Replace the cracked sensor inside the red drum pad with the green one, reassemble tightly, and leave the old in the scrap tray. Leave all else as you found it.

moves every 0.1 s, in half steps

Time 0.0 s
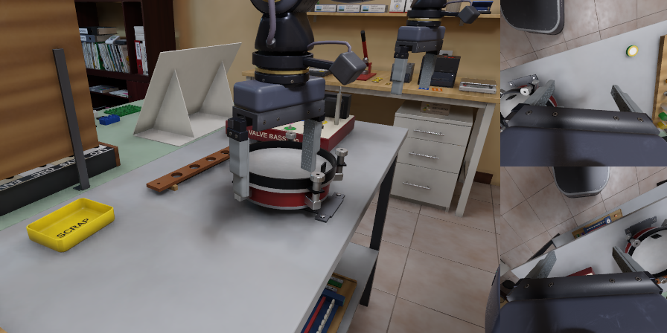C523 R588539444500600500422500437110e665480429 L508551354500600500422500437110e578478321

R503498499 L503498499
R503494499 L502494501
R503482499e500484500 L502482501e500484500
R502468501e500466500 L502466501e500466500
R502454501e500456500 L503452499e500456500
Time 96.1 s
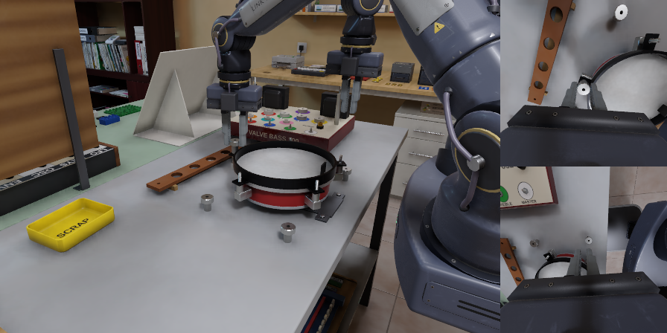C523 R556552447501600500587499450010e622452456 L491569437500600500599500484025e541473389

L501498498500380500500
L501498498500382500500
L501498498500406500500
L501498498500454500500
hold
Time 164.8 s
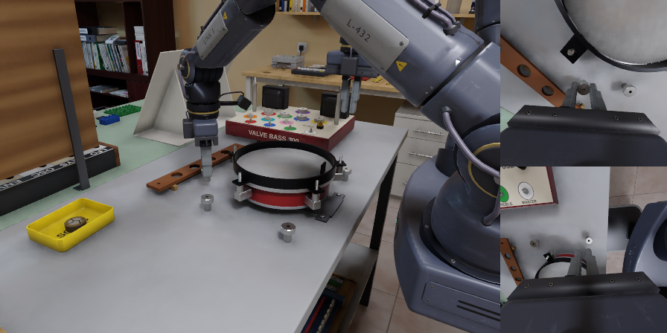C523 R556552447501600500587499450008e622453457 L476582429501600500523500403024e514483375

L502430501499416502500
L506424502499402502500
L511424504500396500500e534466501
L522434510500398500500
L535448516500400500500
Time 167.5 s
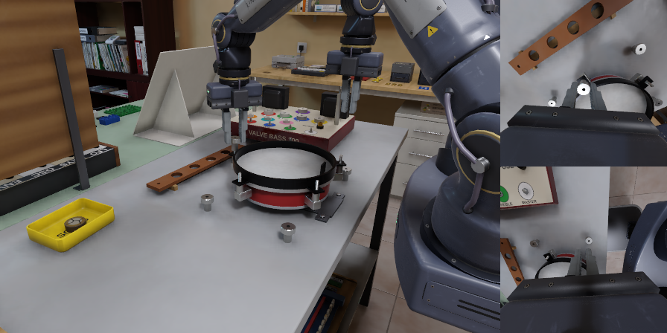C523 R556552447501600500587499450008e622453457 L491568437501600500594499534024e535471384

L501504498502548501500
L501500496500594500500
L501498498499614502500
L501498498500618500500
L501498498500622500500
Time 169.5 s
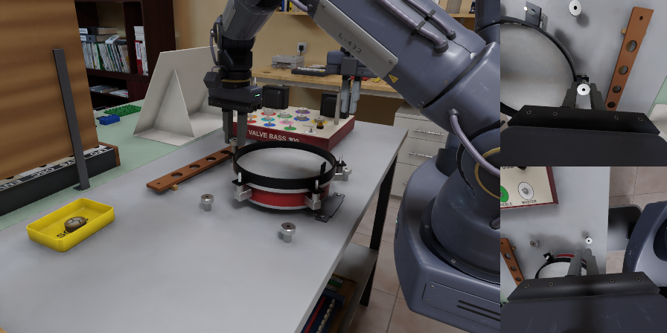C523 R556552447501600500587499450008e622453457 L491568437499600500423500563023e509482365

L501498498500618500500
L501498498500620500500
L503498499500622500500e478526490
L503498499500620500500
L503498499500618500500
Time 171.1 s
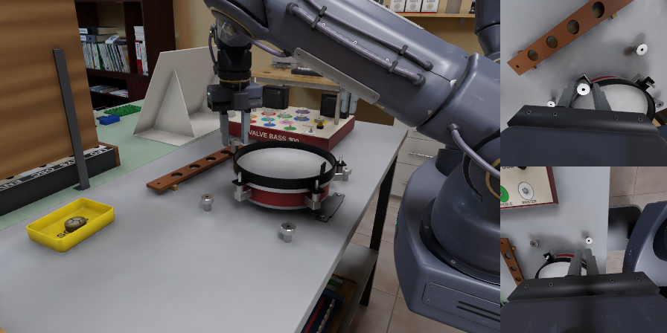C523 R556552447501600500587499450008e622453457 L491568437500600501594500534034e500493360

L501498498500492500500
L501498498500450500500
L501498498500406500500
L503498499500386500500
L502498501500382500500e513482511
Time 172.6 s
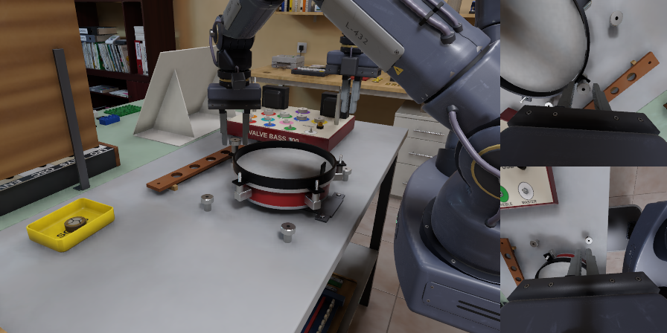C523 R556552447501600500587499450008e622453457 L491568437500600500401500485034e513479368

L503498499500380500500
L503500499500380500500
L503500499500382500500
L501498498500382500500
L501498498500382500500
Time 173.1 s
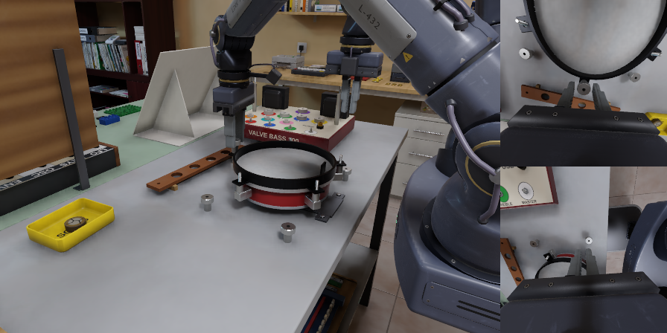C523 R556552447501600500587499450008e622453457 L491569437501600500471500404034e519475373

L501498498500380500500
L501498498500380500500e522492516
L503498499500380500500
L503498499500380500500
L501498498500382500500
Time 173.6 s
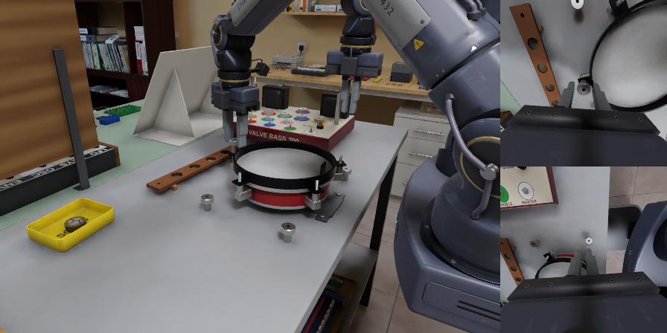C523 R556552447501600500587499450008e622453457 L491568437501600500573500432034e526472378

L501498498500380500500
L501500498500380500500
L501500498500382500500
L501498498499390502480e523500520
L501498498499432502500
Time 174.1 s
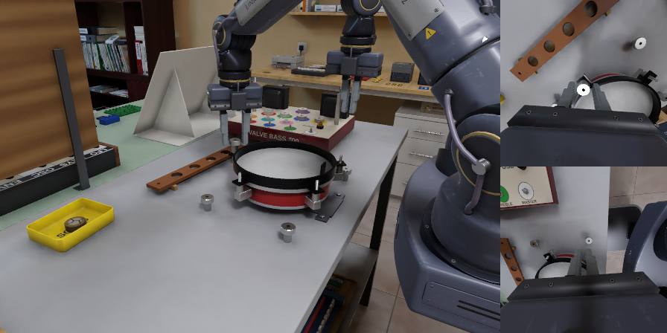C523 R556552447501600500587499450008e622453457 L491568437500600500595500530034e534471383

L501498496500476500500
hold
hold
hold
L501498498500510500500
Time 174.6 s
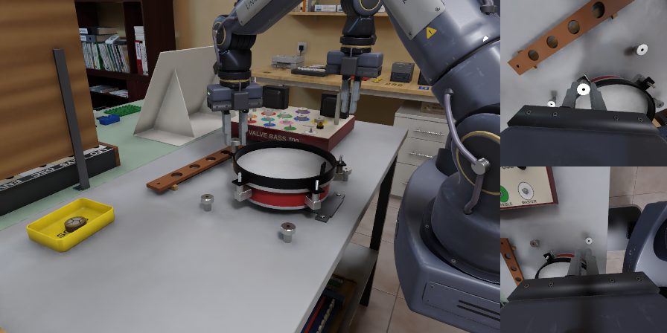C523 R556552447501600500587499450008e622453457 L491568437500600500594500534023e535471384

L501498498500550500500
L503500499500594500500
L501500498500616500500
L501500498500618500500
L501500498500620500500
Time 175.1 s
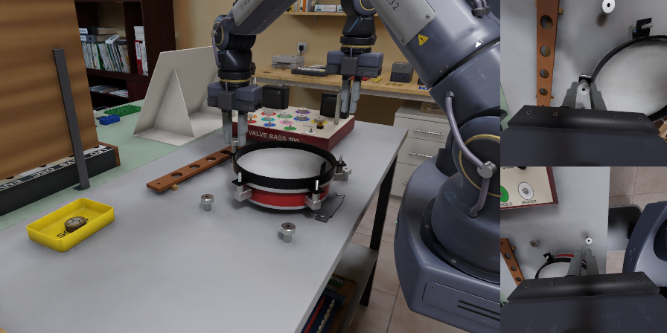C523 R556552447501600500587499450008e622453457 L491568437500600500584500445023e529472379

L501500498500620500500
L501500498500618500500
L501500498500620500500
L501500498500620500500
L501500498500618500500
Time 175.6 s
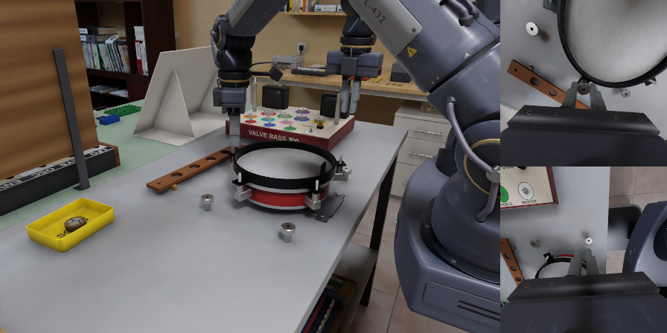C523 R556552447501600500587499450008e622453457 L491568437500600500487500401023e522474374

L501500498500618500500
L501500498500618500500e468518483
L501500498500618500500
L501500498500618500500
L501500498500618500500
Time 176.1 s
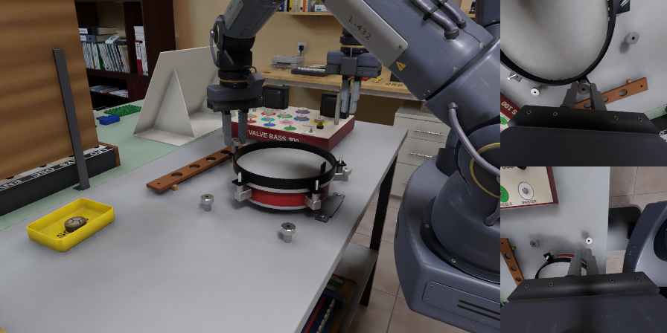C523 R556552447501600500587499450008e622453457 L491569437500600500405500468023e514478369

L501500498500620500500
L501500498500618500500
L501500498500620500500
L501500498500618500500
L501500498500618500500e477524488
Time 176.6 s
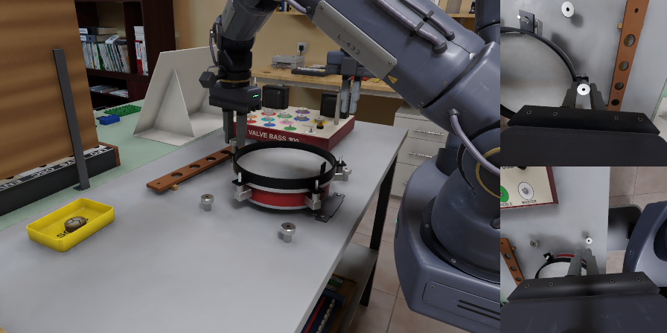C523 R556552447501600500587499450008e622453457 L491569437500600500430500572023e509482366

L501500498500620500500
L503500499500618500500
L503500499500620500500
L503500499500620500500
L503500499500620500500e480528491
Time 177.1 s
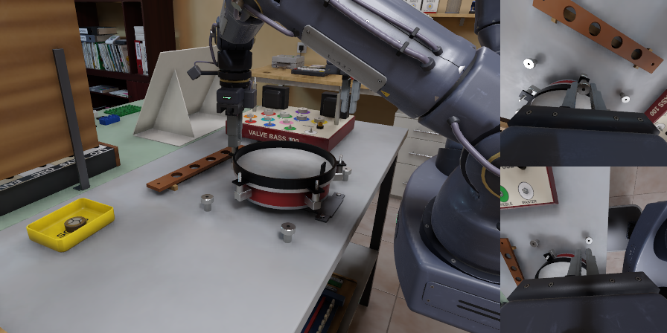C523 R556552447501600500587499450008e622453457 L491569437500600500534500594023e504488363

L503500499500618500500
L503500499500620500500
L503500499500612500500
L501500498500570500500
L501500498500526500500
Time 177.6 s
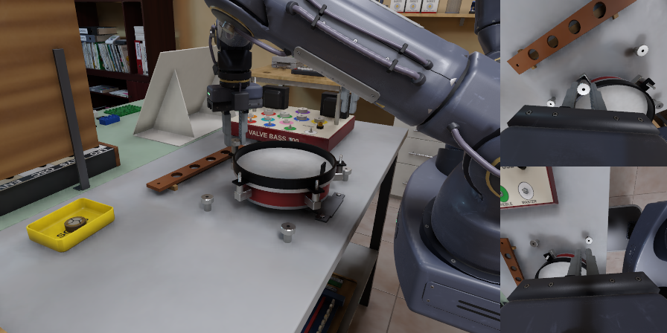C523 R556552447501600500587499450008e622453457 L491569437500600500594500535023e500493361

hold
hold
L503500499500500500511
hold
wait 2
L500498500500490500500
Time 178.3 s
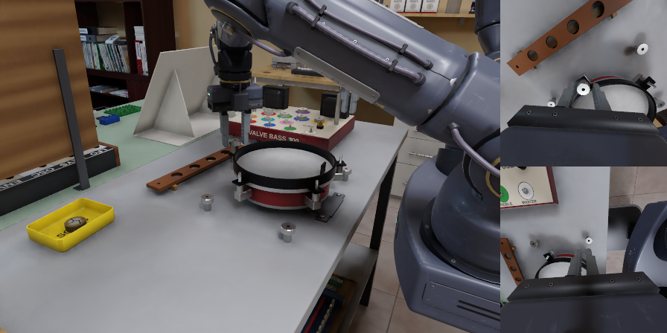C523 R556552447501600500587499450008e622453457 L491569437500600500594500534034e500493361

L501498498500450500500
L501498498500406500500e509488505
L503498499500384500500
L500496500502378501500
L501496498499378502500
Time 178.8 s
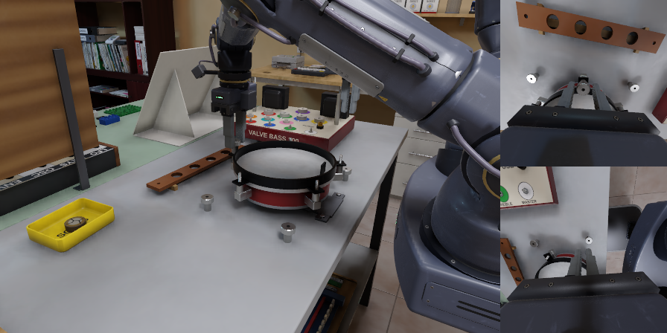C523 R556552447501600500587499450008e622453457 L491569437500600500540500592034e503489362

L501498498500380500500
L501498498500382500500e514484509
L501500498500382500500
L501500498500382500500
L503498499499382502500
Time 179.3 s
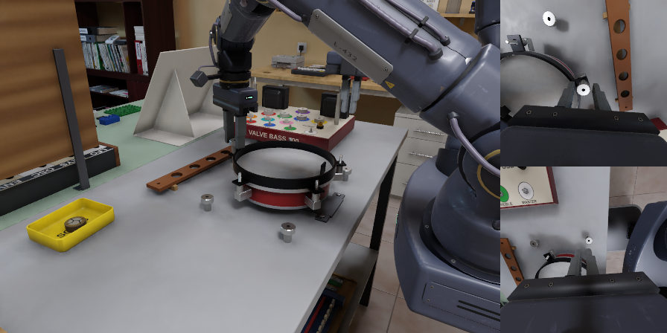C523 R556552447501600500587499450008e622453457 L491569437500600500435500576034e508484365

L503498499499380502500
L503498499500380500500e517486512
L501498498500380500500
L501498498500382500500
L503498499500382500500
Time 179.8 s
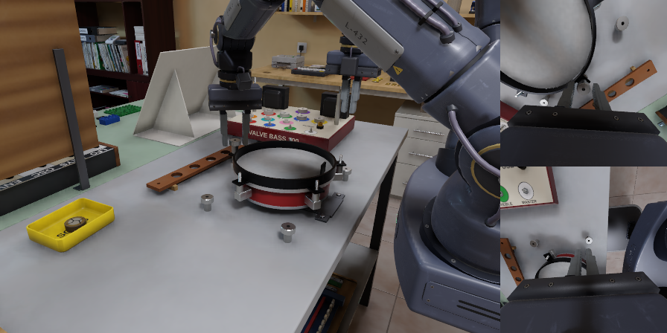C523 R556552447501600500587499450008e622453457 L491569437500600499404500473034e514479369

L501498498500382500500
L501498498500378500500
L501498498500380500500
L503498499500382500500
L503498499499380502500e522492516
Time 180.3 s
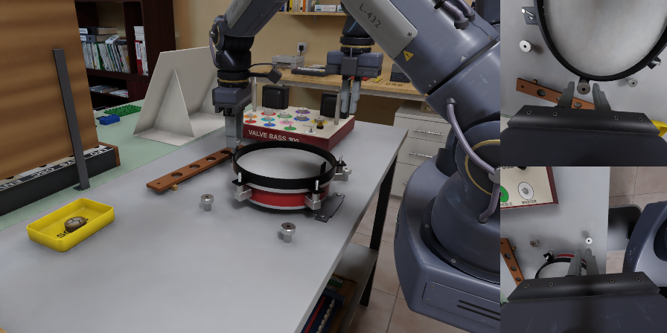C523 R556552447501600500587499450008e622453457 L491569437501600500482500402034e520475374

L501498498499382502500
L501500498500380500500
L501498498502382501500
L501498498500382500500
L501498498500382500500
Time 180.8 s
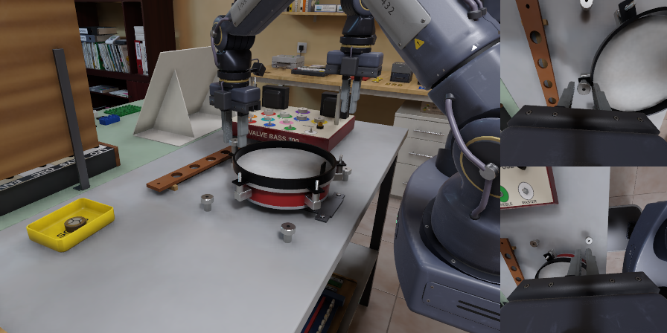C523 R556552447501600500587499450008e622453457 L491569437501600500580499441034e528472378

L503500499500380500500
L503500497499380502500
L501500498499388502480
L501498498500432500500
L501498498500474500500
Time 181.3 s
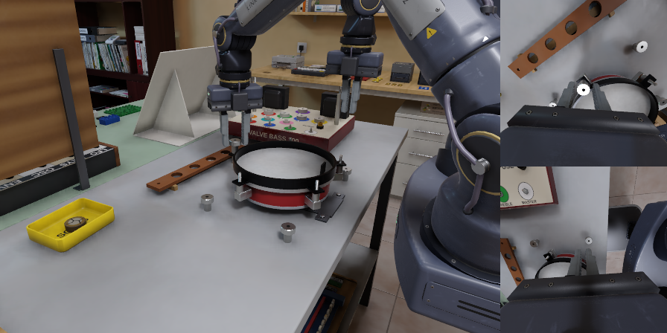C523 R556552447501600500587499450008e622453457 L491569437500600500594500533034e535472384

L501498498
hold
hold
L501498498500510500500
L501498498500552500500
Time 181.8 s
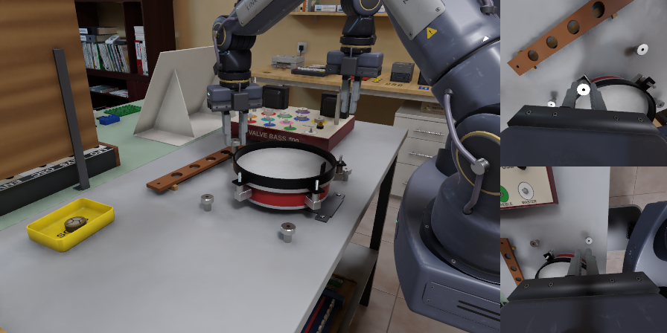C523 R556552447501600500587499450008e622453457 L491569437500600500595500533024e535472384

L501498498500596500500e468502476
L501498498500616500500
L501498498501620498500
L501498498501618498500
L501498498501620498500
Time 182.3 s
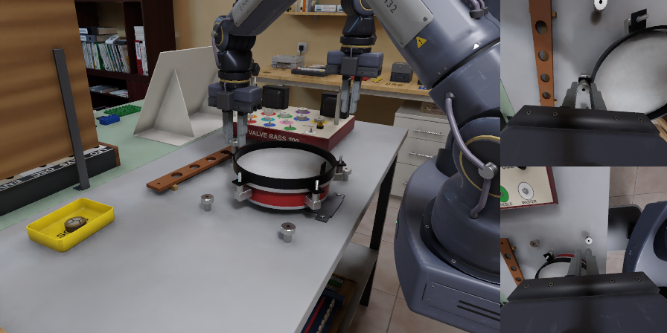C523 R556552447501600500587499450008e622453457 L491569437500600500578500437023e527472378

L501498498501620498500
L501498498501618498500
L501498498501620498500
L501498498500622500500
L501498498500620500500
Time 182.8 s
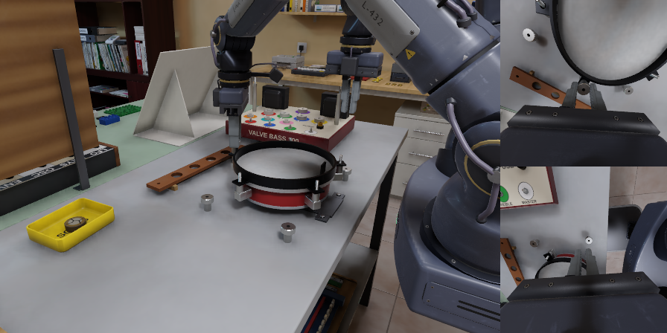C523 R556552447501600500587499450008e622453457 L491569437500600500477500403023e520475373

L501498498500622500500
L500498500500620500500e468520483
L500498500500618500500
L500498500500620500500
L500498500500622500500
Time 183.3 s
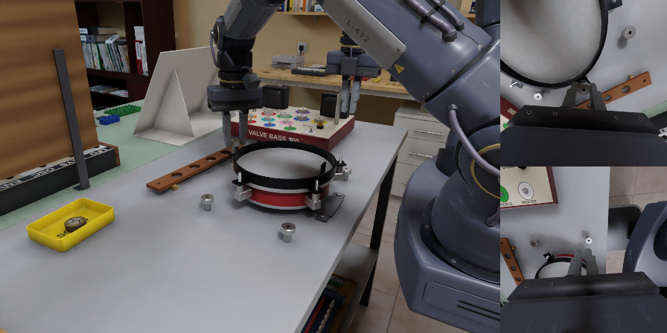C523 R556552447501600500587499450008e622453457 L491569437500600500402500478023e513479368

L500498500500620500500
L500498500500618500500
L502498501500622500500
L502498501500620500500
L502498501500620500500
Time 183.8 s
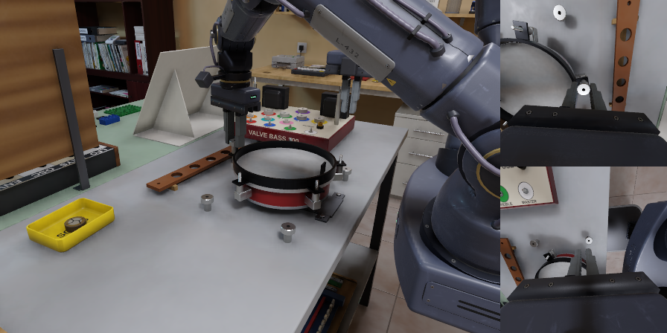C523 R556552447501600500587499450008e622453457 L491569437499600500439500579023e507484365

L502498501500618500500e477528488
L503498499500620500500
L503498499500618500500
L503498499500618500500
L503498499500618500500
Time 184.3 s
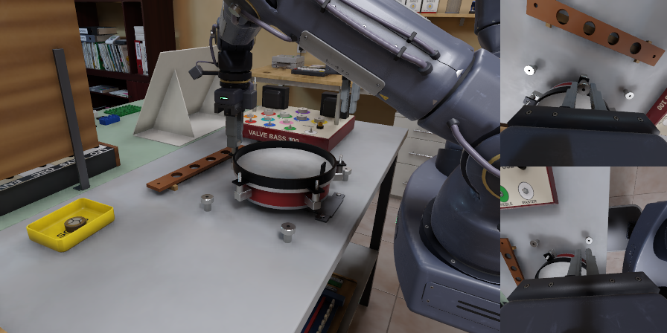C523 R556552447501600500587499450008e622453457 L491569437499600501545500589023e502490362

L503498499498618499500
L503498499498610499500
L503498499500568500500
L503498499500524500500
hold
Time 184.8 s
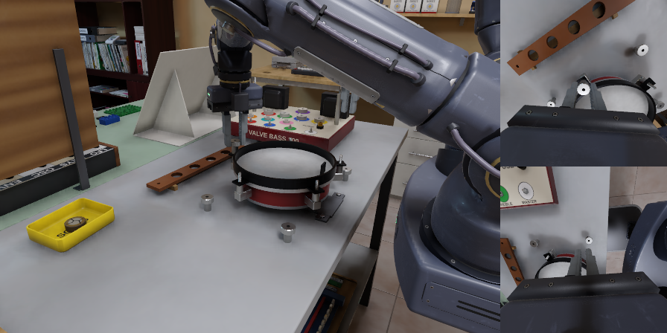C523 R556552447501600500587499450008e622453457 L491569437500600500594500535023e500493361

hold
L503498499500500500511
hold
hold
hold
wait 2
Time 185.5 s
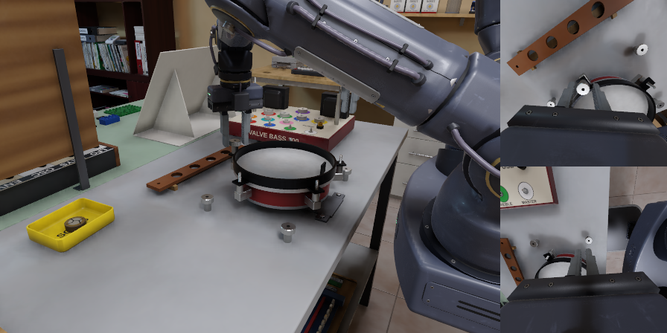C523 R556552447501600500587499450008e622453457 L491569437500600500594500534034e500493361

L501500498500492500500e496508499
L501500498500450500500
L499500497500406500500
L501496498500386500500
L501498498500382500500
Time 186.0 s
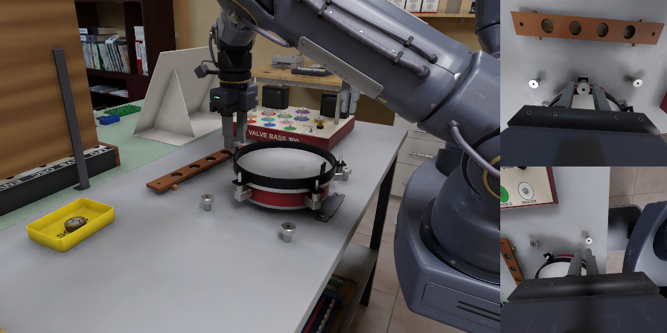C523 R556552447501600500587499450008e622453457 L491569437500600500550500587034e502491362

L501498498500380500500e514482509
L501498498500382500500
L503498499499380502500
L503498499499380502500
L503498499500380500500
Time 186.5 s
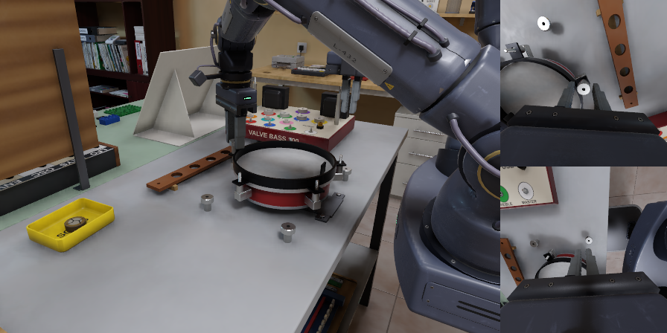C523 R556552447501600500587499450008e622453457 L491569437499600500444500583034e507485365

L501498498500380500500e513486511
L501498498500380500500
L501500498500382500500
L501498498500382500500
L503498499500380500500
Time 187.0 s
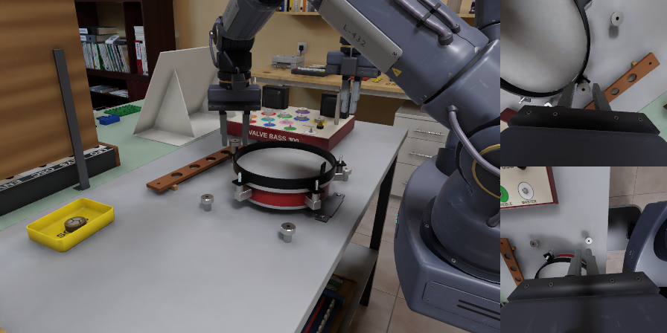C523 R556552447501600500587499450008e622453457 L491569437500600499401500485034e512480368

L503498499499382502500
L501498498499380502500
L501498498500380500500
L501498498502380501500e519492513
L503498499500380500500
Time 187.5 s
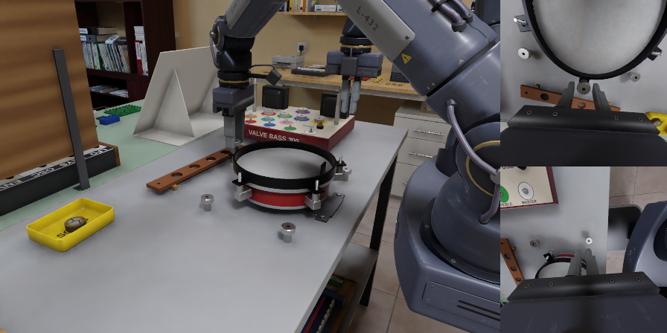C523 R556552447501600500587499450008e622453457 L491569437500600500470500405034e518476372

L503498499500380500500
L501498498500380500500
L501500498500380500500
L501500498500380500500
L503498499499378502500
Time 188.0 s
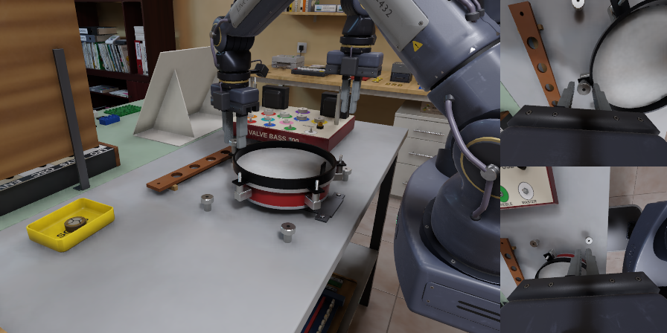C523 R556552447501600500587499450008e622453457 L491569437501600500574499433034e526473377

L501498498499382502500
L501498498500382500500
L501500498500380500500
L503498499500392500480e523498518
L503498499501430503500
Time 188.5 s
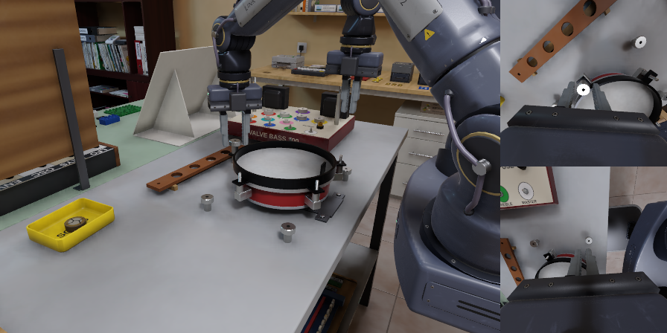C523 R556552447501600500587499450008e622453457 L491569437501600500595499530034e534472383

L501498498501474503500
L499500497500496500500
L501498498
hold
L501498498500508500500
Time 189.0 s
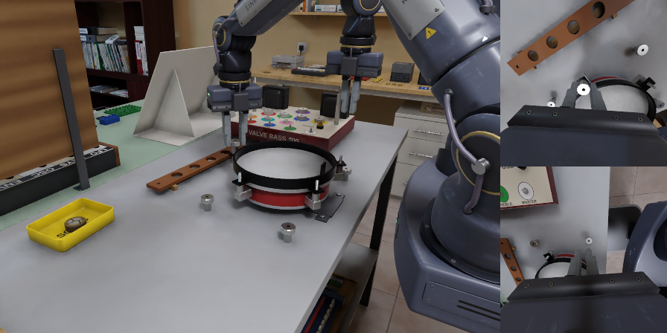C523 R556552447501600500587499450008e622453457 L491569437500600500594500534023e535472384

L501498498500550500500
L501500498500596500500
L501500498500614500500
L501500498500620500500
L501500498500620500500
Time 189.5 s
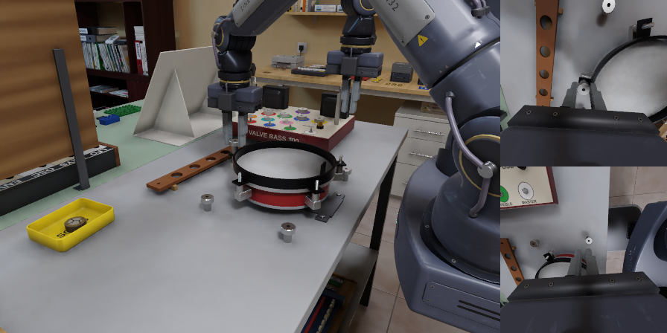C523 R556552447501600500587499450008e622453457 L491569437500600500584500446023e529472380

L501500498500618500500
L501500498500620500500e463512477
L501500498500620500500
L501500498501622498500
L501500498498620499500
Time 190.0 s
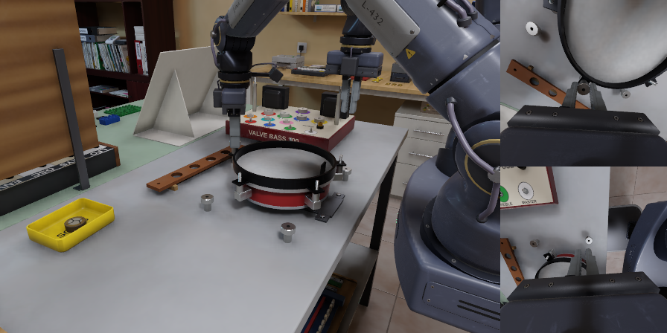C523 R556552447501600500587499450008e622453457 L491569437500600500488500401023e521474374

L501500498500620500500
L501500498500620500500
L500500500500622500500
L500500500500620500500
L500500500500618500500
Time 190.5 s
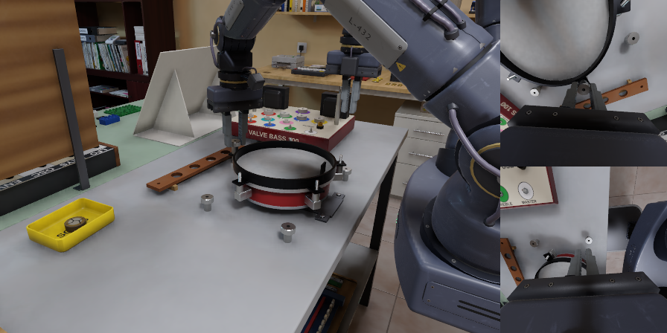C523 R556552447501600500587499450008e622453457 L491569437500600500405500467023e514478369

L500500500500620500500
L500500500500620500500e474524485
L502500501500620500500
L502500501500620500500
L502500501500618500500
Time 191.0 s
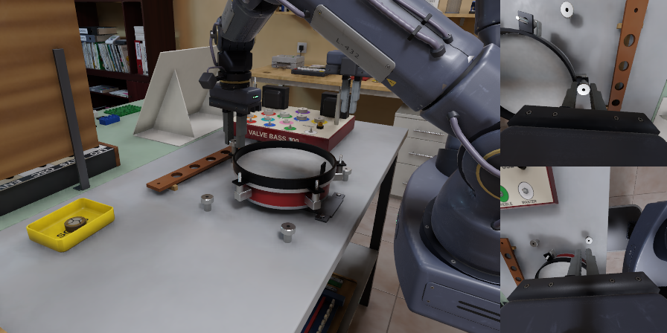C523 R556552447501600500587499450008e622453457 L491569437499600500431500572023e508483365

L502500501500618500500
L502500501500618500500
L503500499500620500500e478526490
L503500499500622500500
L503500499500622500500
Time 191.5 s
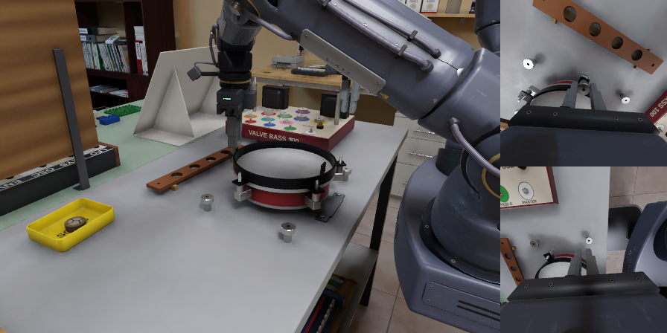C523 R556552447501600500587499450008e622453457 L491569437499600501534500594023e503489362

L503500499500620500500
L503500499500620500500
L503500499500612500500e483528494
L503500499500572500500
hold
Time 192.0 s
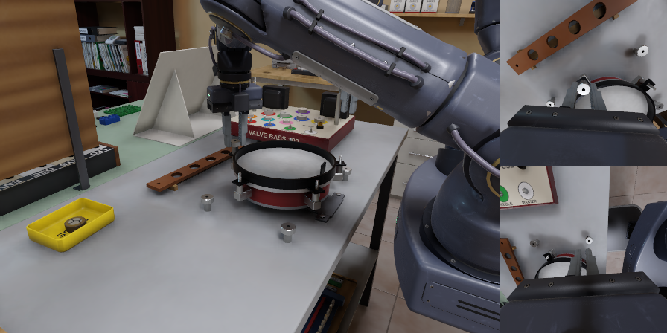C523 R556552447501600500587499450008e622453457 L491569437500600501594500535023e499494360

hold
hold
L503500499500502500511
hold
hold
hold
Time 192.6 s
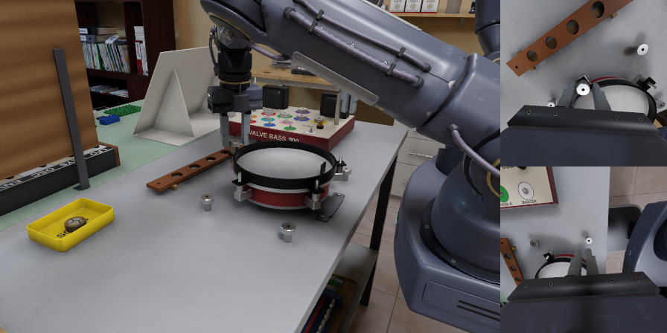C523 R556552447501600500587499450008e622453457 L491569437500600501594500534034e499494360

L501498498
hold
L501498498500476500500
L501498498500434500500
L501498498500406500500
L501498498500396500500
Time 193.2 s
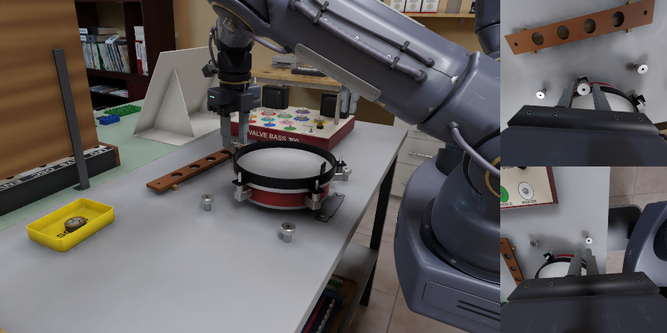C523 R556552447501600500587499450008e622453457 L491569437500600501572500569034e501492361

L501498498500420500480
L500498500500462500500
L503498499500490500500
L503498499
hold
